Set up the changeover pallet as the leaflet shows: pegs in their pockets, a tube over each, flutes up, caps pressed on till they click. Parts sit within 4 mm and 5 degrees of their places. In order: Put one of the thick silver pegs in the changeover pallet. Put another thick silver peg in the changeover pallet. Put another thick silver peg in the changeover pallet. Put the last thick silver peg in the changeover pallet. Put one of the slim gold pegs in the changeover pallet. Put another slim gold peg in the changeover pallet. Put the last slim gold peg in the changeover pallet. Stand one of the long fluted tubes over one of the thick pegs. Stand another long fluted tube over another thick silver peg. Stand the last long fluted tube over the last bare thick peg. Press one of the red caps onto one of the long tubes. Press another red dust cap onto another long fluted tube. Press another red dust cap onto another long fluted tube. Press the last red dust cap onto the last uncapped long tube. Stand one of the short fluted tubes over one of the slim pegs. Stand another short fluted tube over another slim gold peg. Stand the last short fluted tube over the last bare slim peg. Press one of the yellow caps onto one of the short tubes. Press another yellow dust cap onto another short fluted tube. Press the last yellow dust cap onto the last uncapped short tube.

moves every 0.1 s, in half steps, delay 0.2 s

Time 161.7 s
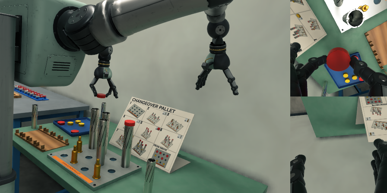C510 R574525488522594526425500566126t500425645i523574647m500574647r477574647e534457399 L449558558500600501402500482039t500529644i523422645m500472646r477422645e387460584

L523496394498548500500e574486469
L523498394498548500500
L521500394498548500500
L521500394498548500500
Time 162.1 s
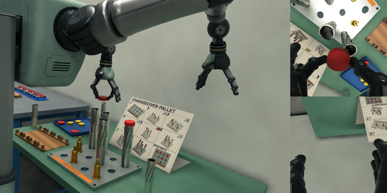C510 R575525488522594526425500566126t500425645i523574647m500574647r477574647e534457399 L455557535499600500402499520039t500529644i523422645m500472646r477422645e404456577

L521498396498546500500
L520498401498544498500e572492439
L518500409500542498500
L512500435500530500500
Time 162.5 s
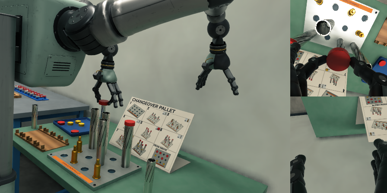C510 R575525488522594526425500566126t500425645i523574647m500574647r477574647e534457399 L460557512499600500415499553039t500529644i523422645m500472646r477422645e421455565

L507498459498518500500
L501498482
hold
hold
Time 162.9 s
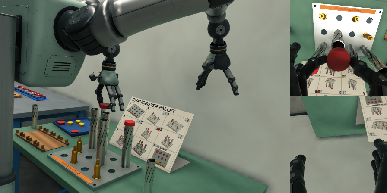C510 R575525488522594526425500566126t500425645i523574647m500574647r477574647e534457399 L463557501499600500425499566039t500529644i523422645m500472646r477422645e428454558

hold
L498516498498502498500
L498534498
L496542502498500498500
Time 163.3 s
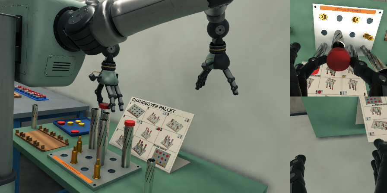C510 R574525488522594526425500566126t500425645i523574647m500574647r477574647e534457399 L462559501500600499425500566039t500529644i523422645m500472646r477422645e428456558

L496544502
L496536500
L496526500
L496518498
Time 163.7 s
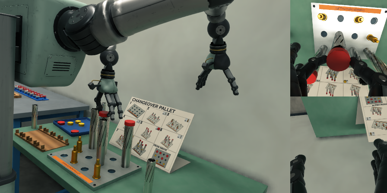C510 R575525488522594526425500566126t500425645i523574647m500574647r477574647e534457399 L462568502500600498425502566039t500529644i523422645m500472646r477422645e430462559

L496514498
L496512500
L498512500
L498514500
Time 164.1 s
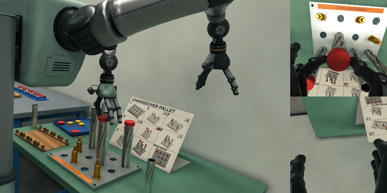C510 R575525488522594526425500566126t500425645i523574647m500574647r477574647e534457399 L462572502500600498425502566039t500529644i523422645m500472646r477422645e432465559

L496512500e504504498
L496506500
hold
L498500500
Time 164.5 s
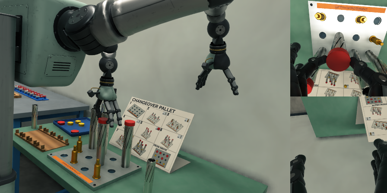C510 R574525488522594526425500566126t500425645i523574647m500574647r477574647e534457399 L462574502501600498425502566039t500529644i523422645m500472646r477422645e432466559

L498498500
hold
hold
hold
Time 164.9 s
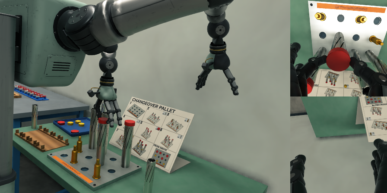C510 R575525488522594526425500566126t500425645i523574647m500574647r477574647e534457399 L463574502500600498425502566039t500529644i523422645m500472646r477422645e432466559

L496498500t500484496m500525492
L496496500t500499500m500501500
Lt500501500m500500501
Lm500500499
Lt500500499m500500499
L496496500t500501499
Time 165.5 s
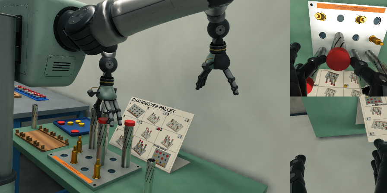C510 R575525488522594526425500566126t500425645i523574647m500574647r477574647e534457399 L462573502500600498425502566044t500531645i523422645m500469646r477422645e432465559

L494478502t500504500i500498499m500496500r500498499
L488460507i500492496m500498500r500492496
L470460526500508500500t500505500i500488494m500495500r500487493
L449468547500514500500t500502500i500487492m500499500r500486492
L434482564500518500500i500487492r500487491e427478553
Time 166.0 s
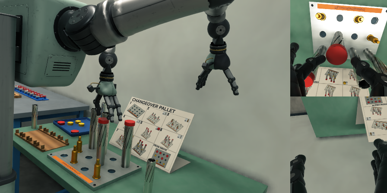C510 R575525488522594526425500566126t500425645i523574647m500574647r477574647e534457399 L460567504501600498427502568050t500534644i523415642m500467646r477416642e427461562

L427494573500520500500t500499501i500486490r500487490e419484553
L423498577502522500500
L425500575502520500500t500493500i500497498m500510499r500496497
L425500575502520502500t500499500i500498498m500501500r500497498
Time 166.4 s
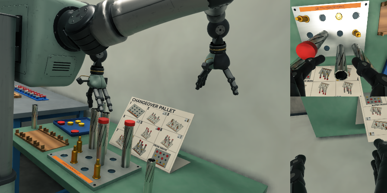C510 R574525488522594526425500566126t500425645i523574647m500574647r477574647e534457399 L445565520501600498438502578051t500535645i523399631m500466646r477400631e409457574

L425502575500522502500t500497500m500503501
L427508579500522502500t500496500m500503501e386510534
L431516583502522502500t500494499i500501501m500509499r500501501e389514525
L440526586502522500500t500499500i500500499m500501500r500499499e395528519
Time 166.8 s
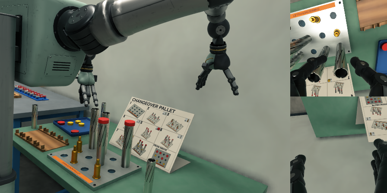C510 R575525488522594526425500566126t500425645i523574647m500574647r477574647e534457399 L429566536501600498451502587043t500531645i523398629m500470647r477398630e385459584

L447536584502522500500t500497500i500500499m500502500e405540516
L457546585502524502500t500496501i500499499m500503501e417560515
L465554582502524502500t500496500e431564511
L471560580502522500500t500495500m500505500e446562504
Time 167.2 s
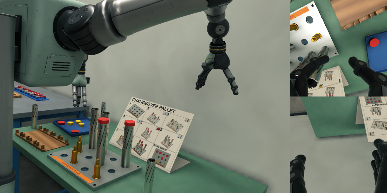C510 R574525488522594526425500566126t500425645i523574647m500574647r477574647e534457399 L419574555501600498467502594035t500527645i523398629m500475647r477399630e362468588

L475564580502520500500t500495500m500506500e456556503
L479564578502520500500t500495500m500506500e468560500
L479566578502522500500t500495500m500506500e474552500
L481564575502522500500t500495500m500505500e482544499
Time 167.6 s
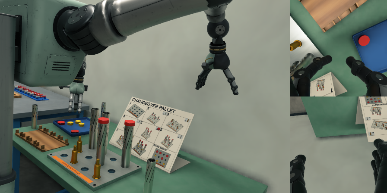C510 R574525488522594526425500566126t500425645i523574647m500574647r477574647e534457399 L414588573500600499482501598023t500522645i523397629m500481647r477399630e351481589

L481564577502522500500t500495500m500505500e490542501
Re502502506 L481562569502520500500t500495500e498538500
L484558559502516500500t500498499m500504498r500499499
L490550535502510500500t500492497i500504503m500514494r500501501
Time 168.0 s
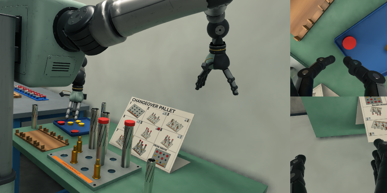C510 R574525488522594526425500566126t500425645i523574647m500574647r477574647e534457399 L410602590500600499498501600012t500517645i523397629m500487647r477399630e348490589

L495538512t500498500i500500501m500500501r500499499
L498518500t500496499i500501501m500505498r500499499
L500504498t500501502i500498498m500493503r500498498
Lt500501501i500499499
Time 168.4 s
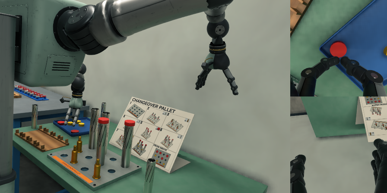C510 R574525488522594526425500566126t500425645i523574647m500574647r477574647e534457399 L408611595500600500502500600003t500513644i523399630m500493645r477399631e350494589

Lm500495502r500497497
L500502498
L502518498
L502534498
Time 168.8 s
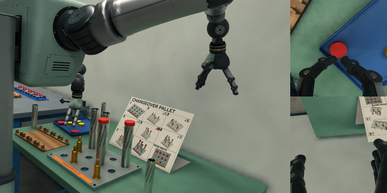C510 R574525488522594526425500566126t500425645i523574647m500574647r477574647e534457399 L409611595500600500502500600007t500513645i523398629m500488647r477400631e351494589

L502538498
L502534498
L502530498
L498524498
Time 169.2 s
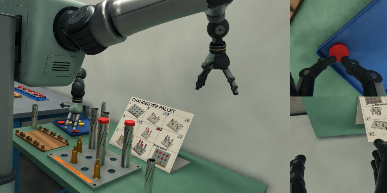C510 R574525488522594526425500566126t500425645i523574647m500574647r477574647e534457399 L410619595500600500502500600007t500513645i523398629m500488647r477400631e354498589

L498512498
L498506498
L496506506e498512498
L495506512e498512498
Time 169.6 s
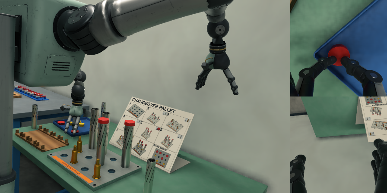C510 R574525488522594526425500566126t500425645i523574647m500574647r477574647e534457399 L410621595500600500502500600007t500513644i523398629m500489646r477400631e355500589

L493506518m500499501e498510498
L493506518500500500500t500502501e504506500
L493506511
Lt500505502m500497501
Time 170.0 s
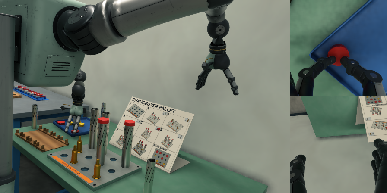C510 R574525488522594526425500566126t500425645i523574647m500574647r477574647e534457399 L410621598500600500502500600007t500512644i523398629m500488646r477400631e354501589

L494502502t500510502m500493501
L494494500t500515501m500488501
L496482500t500520500m500483500
L498470500t500516500m500486500
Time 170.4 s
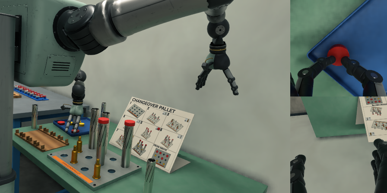C510 R574525488522594526425500566126t500425645i523574647m500574647r477574647e534457399 L409621598500600500502500600019t500519645i523398629m500483647r477400631e354501589

L498464498m500490500
L498468498t500508500m500492500
L498482498t500507500m500492500
hold
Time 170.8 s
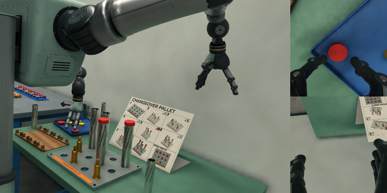C510 R574525488522594526425500566126t500425645i523574647m500574647r477574647e534457399 L409615598500600500502500600048t500534645i523398629m500468647r477400631e351498589

Lm500497500
hold
L500500498
L500512498
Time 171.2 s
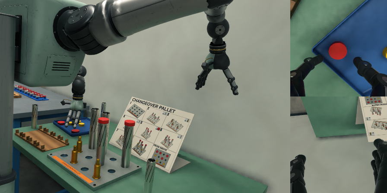C510 R574525488522594526425500566126t500425645i523574647m500574647r477574647e534457399 L409614599500600500502500600058t500538645i523398629m500463647r477400631e351498589

L500526498
L500536496
L500540498
L500534498
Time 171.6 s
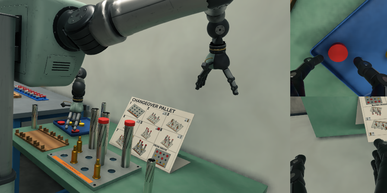C510 R574525488522594526425500566126t500425645i523574647m500574647r477574647e534457399 L409619598500600500502500600058t500539645i523398629m500463647r477400631e353500589

L500524498t500498500m500502500r500498498
L498512498t500495500m500505500
L498506498t500491500m500509500
Lt500489500m500511500r500497497
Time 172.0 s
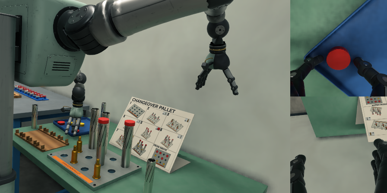C510 R574525488522594526425500566126t500425645i523574647m500574647r477574647e534457399 L409625598500600500502500600056t500537645i523398629m500464647r477400632e355504589

Lt500496499i500500501m500507499r500497497
Lt500486496i500503503m500521494r500499499
Lt500476491i500506505m500536485r500502501
Lt500469488i500506505m500544479r500504504
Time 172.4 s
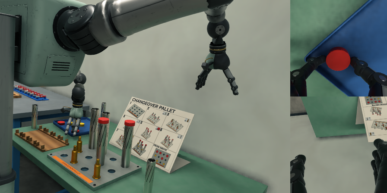C510 R574525488522594526425500566126t500425645i523574647m500574647r477574647e534457399 L409625598500600499502501600042t500530645i523398630m500471646r477401633e355504589

Li500506505r500505504
L498494498i500506505r500504503
L500478498i500507505m500543479r500504503
L504456496500502500500i500507505
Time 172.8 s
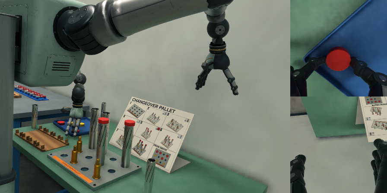C510 R574525488522594526425500566126t500425645i523574647m500574647r477574647e534457399 L409625598500600500502500600039t500529644i523405636m500472646r477407637e355504589

L509436485500506500500e496466504
L516424475500510500500i500505503r500502501
L526414464500514500500
L531412456500516502500
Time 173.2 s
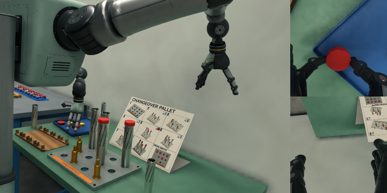C510 R574525488522594526425500566126t500425645i523574647m500574647r477574647e534457399 L412612595500600500506500600039t500529644i523412641m500472646r477410640e353497589

L533412454500518502500i500503501r500503502
L533410454498518500500i500503502r500504502
L533412454498518500500i500504502e526458502
L533412454500518500500
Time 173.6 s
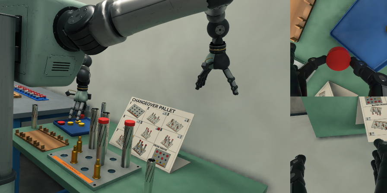C510 R574525488522594526425500566126t500425645i523574647m500574647r477574647e534457399 L419593586500600500520500598039t500529644i523416643m500472646r477413641e354489590

L533410454500518500500i500501500r500503502e538444500
L535412454498518502500i500501500r500504502e548420497
L541420447498518502500i500502501e556424494
L546426439500518500500i500503501r500501500e561426488
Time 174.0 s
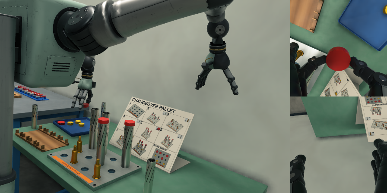C510 R574525488523594526425500566126t500425645i523574647m500574647r477574647e534457399 L426574576500600500533500594039t500529644i523419644m500472646r477417643e361475590

L550440433500520500500i500503501r500501500e569432483
L553452426498520500500r500502501e577448481
L557468420498520500500e585470482
L561480416498520500500e593480480
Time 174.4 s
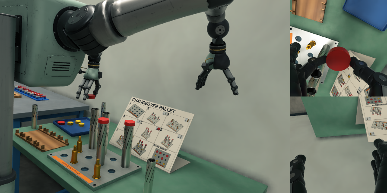C510 R574525488522594526425500566126t500425645i523574647m500574647r477574647e534457399 L438560561500600500547500588039t500529644i523422645m500472646r477420644e375461586

L562492414498518500500e599488475
L561498416500518500500e594494472
L557498422500516498500e588498466
L549498429500514498500e576500467
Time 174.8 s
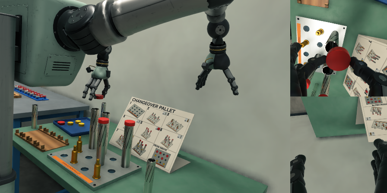C510 R575525488522594526425500566126t500425645i523574647m500574647r477574647e534457399 L451558543499600500559500581039t500529644i523423645m500472646r477421645e397458580

L535500448498512498500e554498472
L520500467498508498500e533504484
L507498486e516504493
hold
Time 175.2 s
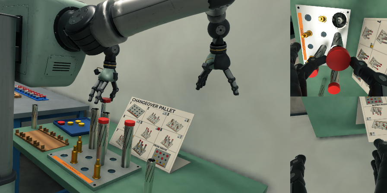C510 R575525488522594526425500566126t500425645i523574647m500574647r477574647e534457399 L460558530500600500566500575039t500529644i523423645m500472646r477421645e409457574

hold
hold
hold
hold
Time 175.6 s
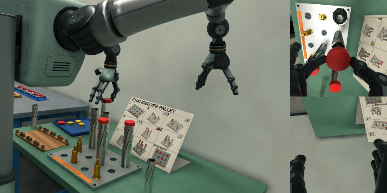C510 R574525488522594526425500566126t500425645i523574647m500574647r477574647e534457399 L461558530500600500566500575039t500529644i523423645m500472646r477421645e410457574

hold
L494500500
hold
hold
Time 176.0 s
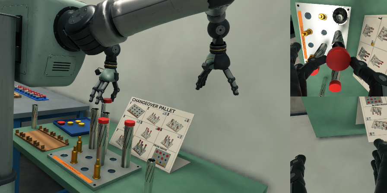C510 R575525488522594526425500566126t500425645i523574647m500574647r477574647e534457399 L461558530500600500566500575039t500529644i523423645m500472646r477421645e409457574

hold
L498498500
L498508500
L500524498502500502500
L500538496
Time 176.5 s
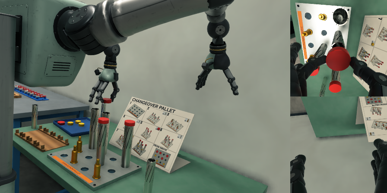C510 R575525488522594526425500566126t500425645i523574647m500574647r477574647e534457399 L461558530500600500566500575039t500529644i523423645m500472646r477421645e410458574

L500544496500500502500
L500540498
L498530498
L496522498
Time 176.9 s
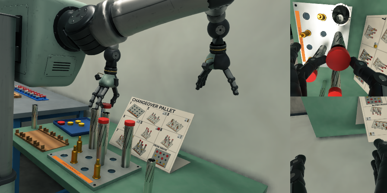C510 R575525488522594526425500566126t500425645i523574647m500574647r477574647e534457399 L461566530498600500566501575039t500529644i523423645m500472646r477421645e414464574

L494516500
L496514500
L498512500
L498512500
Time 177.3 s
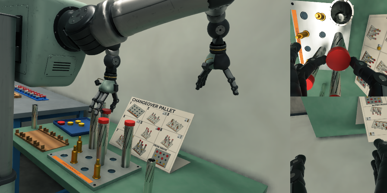C510 R574525488522594526425500566126t500425645i523574647m500574647r477574647e534457399 L461571530498600500566501575039t500529644i523423645m500472646r477421645e415467574

L496512500
L496510500
hold
L496502500
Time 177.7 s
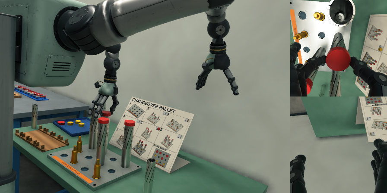C510 R575525488522594526425500566126t500425645i523574647m500574647r477574647e534457399 L461574530498600500566501575039t500528644i523423645m500472645r477421645e416468574

L496500500
L496498500
hold
hold
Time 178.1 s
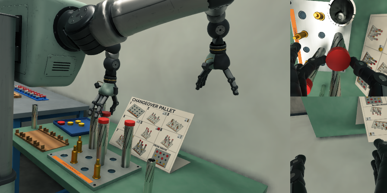C510 R575525488522594526425500566126t500425645i523574647m500574647r477574647e534457399 L461574530498600500566501575039t500528644i523423645m500472645r477421645e416468574

L496498500t500478492m500534487
L496496500t500492498m500513497
Lt500501500m500500501
Lm500500499
Lm500500499
L496496500t500500499
L494480502t500502500m500498500
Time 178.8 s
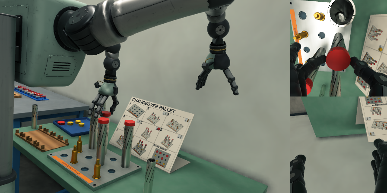C510 R575525488522594526425500566126t500425645i523574647m500574647r477574647e534457399 L461574530498600500566501575044t500531644i523423645m500469646r477421645e416468574

L490462507t500503500i500498499m500499500r500498499
L474458526500494500500t500507500i500492496m500495500r500492496e463470512
L455468549500486500500t500503501i500484491m500498501r500486492e438474526
L442482566500480500500t500502501i500483490r500483489
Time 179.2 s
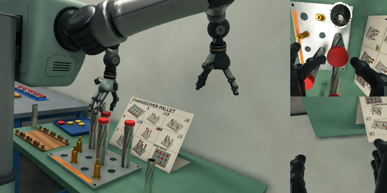C510 R575525488522594526425500566126t500425645i523574647m500574647r477574647e534457399 L459567532498600500565501576049t500533644i523420644m500467646r477419644e411463576

L433494575500480500500t500499501i500482488m500501501r500483487
L431498579500480500500t500498500m500503500r500489491
L431498579502478500500t500491499i500497498m500512498r500497498
L431498577502478500500t500497500i500498498m500503500r500497498e405504520
